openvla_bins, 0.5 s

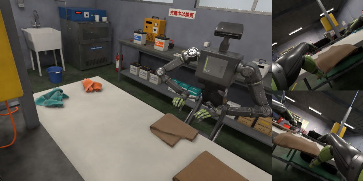R 328 143 1301, -40 82 -41, -32 -54 -78, 96, tips 15 -10 123, 21 102 126, 4 104 125, -13 105 122, -28 103 103. L 428 201 1186, -79 61 -1, 43 57 70, 96, tips 15 10 123, 21 -103 125, 4 -104 126, -13 -105 122, -28 -103 103. Base. Camera 1549, 8 -88 -47

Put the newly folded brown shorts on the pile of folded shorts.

121 152 135 100 117 149 255 128 127 127 128 129 128 128 129 128 128 129 128 128 129 127 120 148 153 104 87 147 255 129 129 127 128 128 127 128 127 128 128 127 128 128 127 127 128 128 128
